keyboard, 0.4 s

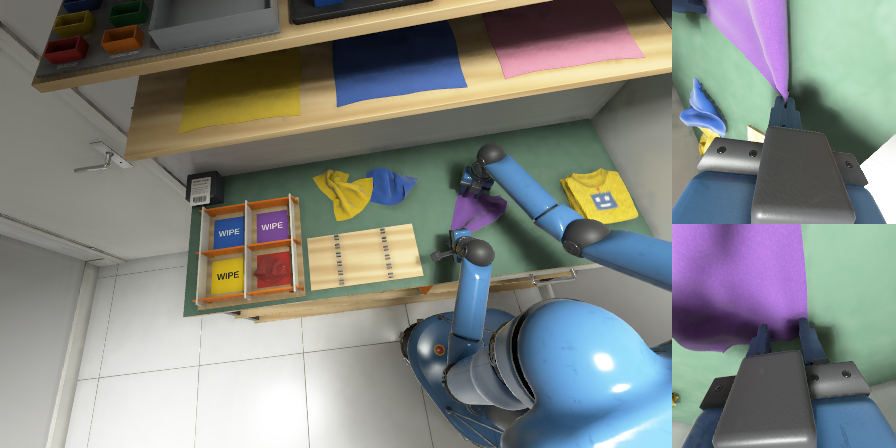R 369 1030 528, 1 100 0, -94 1 34, 42. L 273 1009 341, -5 88 47, 9 47 -88, 2. Base. Camera 1044, -10 92 38, 99 11 0

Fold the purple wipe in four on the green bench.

R> x6 L> x2
